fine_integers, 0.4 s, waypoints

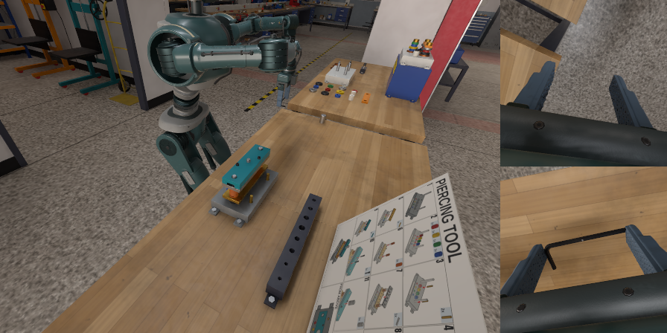R 379 82 145, 0 0 -100, 17 99 0, 93. L 338 347 205, 0 1 -100, -100 -1 0, 65. Base. Camera 467 -956 549, -16 78 -61, 97 25 6
37912,8228,14542,2621,31303,67,9343,33757,34689,20546,-22329,22066,89,6488,0,0,0

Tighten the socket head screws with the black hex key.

37960,8181,14530,2622,31311,97,8381,33812,34641,20543,-22329,22067,127,6462,17,-1,407
